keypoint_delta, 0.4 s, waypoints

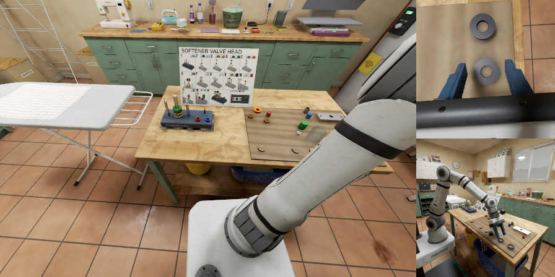R 622 468 335, 50 86 -2, -3 0 -100, 53. Base. Camera 527, 0 77 63, 100 0 0

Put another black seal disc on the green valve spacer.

R500530500498501501500501501 B500500500
